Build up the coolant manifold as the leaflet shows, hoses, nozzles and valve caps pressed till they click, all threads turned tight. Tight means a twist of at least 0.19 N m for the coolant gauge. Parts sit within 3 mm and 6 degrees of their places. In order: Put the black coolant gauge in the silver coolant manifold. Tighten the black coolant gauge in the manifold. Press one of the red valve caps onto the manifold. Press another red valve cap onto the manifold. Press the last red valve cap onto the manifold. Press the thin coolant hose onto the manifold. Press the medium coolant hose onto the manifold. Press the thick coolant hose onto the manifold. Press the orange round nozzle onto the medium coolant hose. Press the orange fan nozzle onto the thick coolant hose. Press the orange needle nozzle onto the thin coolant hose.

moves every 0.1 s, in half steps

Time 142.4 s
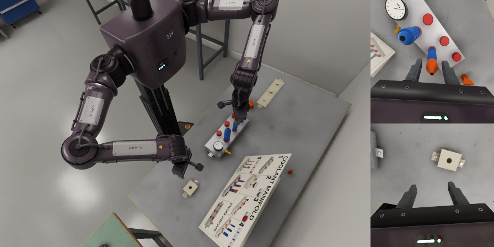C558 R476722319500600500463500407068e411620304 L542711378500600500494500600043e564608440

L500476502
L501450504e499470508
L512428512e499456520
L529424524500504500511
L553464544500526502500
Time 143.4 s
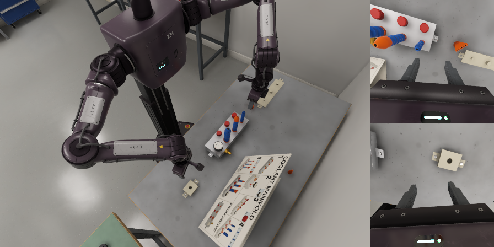C558 R476722319500600500463500407068e411620304 L565706399495600503559500581054e566600462

L536548592505594505500e504532545
L530552591506588503500e505554553
L524558576506576503500e503548537
L517560555504562501500e501538518
L510552532502536500500e501540506
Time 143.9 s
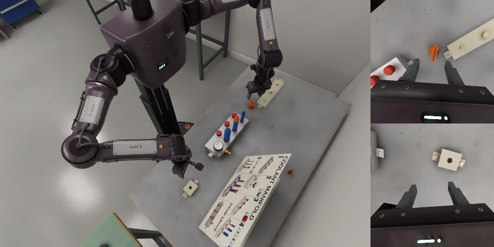C558 R476722319500600500463500407068e411620304 L573721421497599512599501517054e567611474

Re506498499 L502540512e500536500
Re506496499 L497522504e501522496
hold
hold
hold
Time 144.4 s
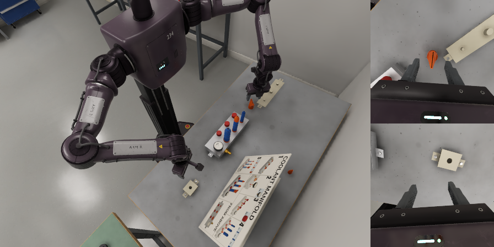C558 R476722319500600500463500407068e411620304 L573727422498599512599501512054e567616474

hold
hold
hold
L498498500
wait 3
L500526502500502498500
L500554500500504498500
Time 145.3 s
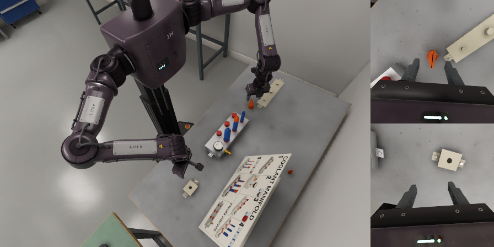C558 R476722319500600500463500407068e411620304 L573729422498599512599500512054e567617473

L500568500
L500570500
L498558502e496544485
L498540502
L497518504
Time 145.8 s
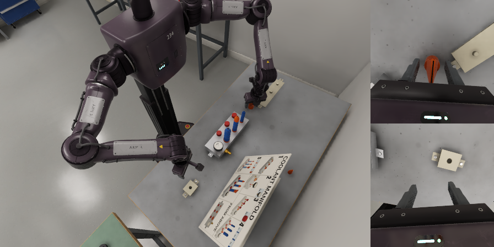C558 R476722319500600500463500407068e411620304 L573746422498599513599500511054e567627468

L498504502
hold
L500500502500500500465
hold
hold
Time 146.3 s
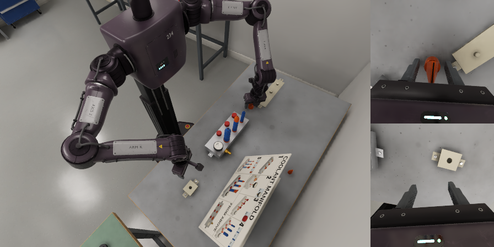C558 R476722319500600500463500407068e411620304 L573746422499599513599500510048e567627468

hold
L498498500
hold
hold
hold
L498468502
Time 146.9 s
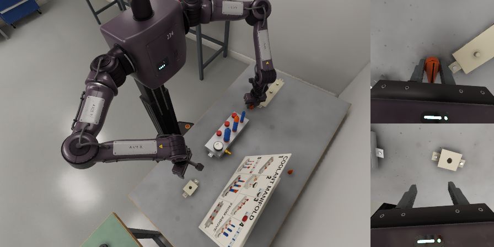C558 R476722319500600500463500407068e411620304 L573746422499599513599500510031e567627468

L494432499
L485402492500508500500
L474386484500518500500
L458386468500526500500
L442396456502530500500
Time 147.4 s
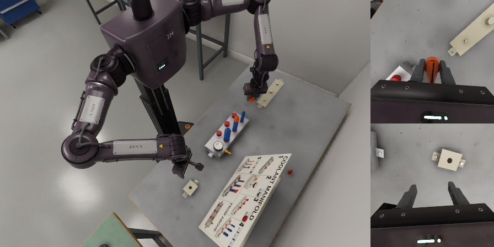C558 R476722319500600500463500407068e411620304 L568721418501599511600500498031e567616474

L426414439502534500500e505448438
L417428428502536500500e502434413
L416434422502536500500e490428394
L421436416500538500500e479428392
L429438411500538500500e466426394
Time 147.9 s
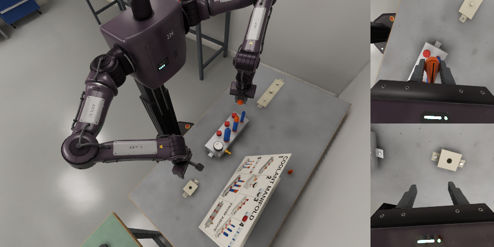C558 R476723319500600500463500407068e412620304 L547700397505599511594499465031e565598452

L436440406500536500500e458440397
L443444401500532500500e451458400
L449454398500530502500e440458405
L458492409500526502500e442480411
L466530425498522500500
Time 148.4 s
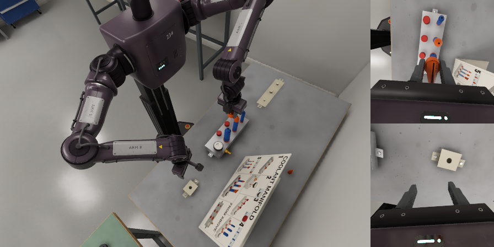C558 R476723319500600500463500407068e412620304 L532689370508599510579500438031e551586425

L482548457498512500500
L496546487498504500500e498540473
L501528504
L501508506
hold
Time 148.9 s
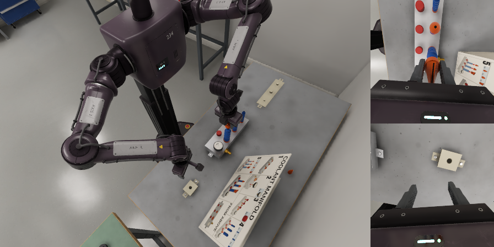C558 R476722319500600500463500407068e412619304 L530698364509599509575499434031e549592418

hold
L500514502500498500500
L502528502500496500500
L503532505
L503526505
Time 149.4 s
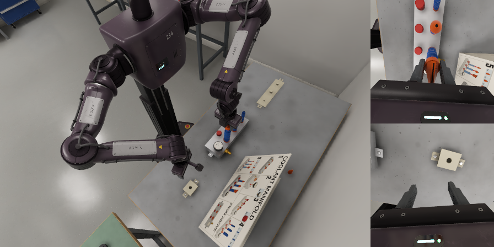C558 R476723319500600500463500407068e412620304 L530703364509599509576500435031e549595416

L499520504
L498516502
L500514502
L499514504
L499516504
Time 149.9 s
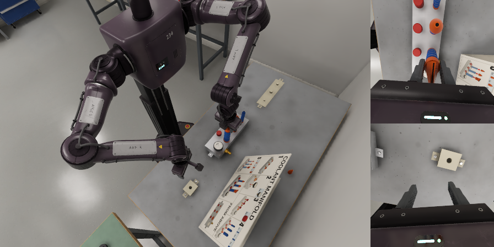C558 R476722319500600500463500407068e412619304 L530708364509599509576499435031e548599415

L500516502
L498520502
L497524504
hold
hold
L499508504
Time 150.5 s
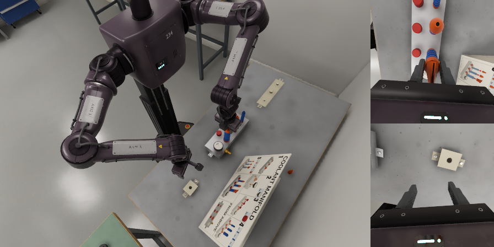C558 R476722319500600500463500407068e412620304 L530710364509599509576499435031e548600414

L499502504
L497500504
hold
hold
hold
L498498502500500500519
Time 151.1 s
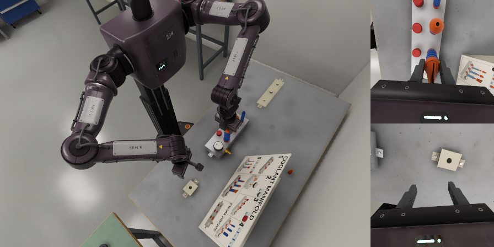C558 R476722319500600500463500407068e412620304 L530710364509599509576499435031e548600415

hold
hold
L499498504
hold
hold
